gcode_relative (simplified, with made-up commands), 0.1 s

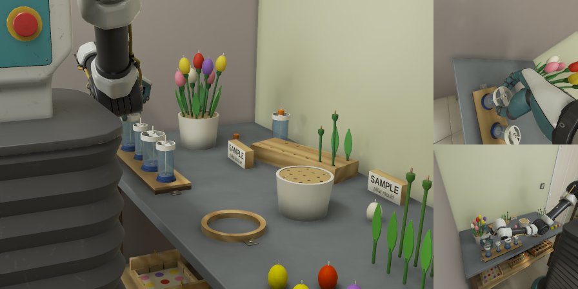R 586 -399 117, -1 0 -100, 72 -70 -1, 46, tips 15 15 124, 24 76 126, 6 77 125, -10 43 56, -22 42 51. Base. Camera -1003 97 523, 87 -41 -29, -43 -90 1

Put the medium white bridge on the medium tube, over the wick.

G91 G1 X0.4 Y0.0 Z-2.6 A0.0 B0.0 C0.0 S31.7
